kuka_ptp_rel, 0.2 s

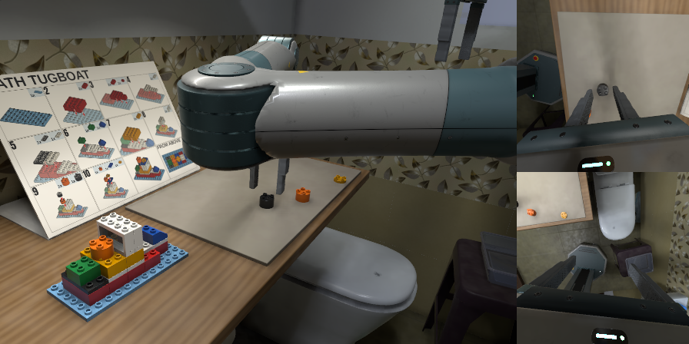R joints 124 41 -83 122 -52 100 -94, 406 -168 322, 0 0 -100, 0 -100 0, 128. L joints 84 55 -80 115 -92 96 -5, 544 301 59, 0 0 -100, 91 42 1, 48. Torso joints 674. Camera 32 829 385, 66 -65 -38, -68 -73 5

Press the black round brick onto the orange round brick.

L: PTP_REL {A1 -0.07, A2 -0.15, A3 -0.02, A4 0.06, A5 -0.07, A6 -0.03, A7 0.20}
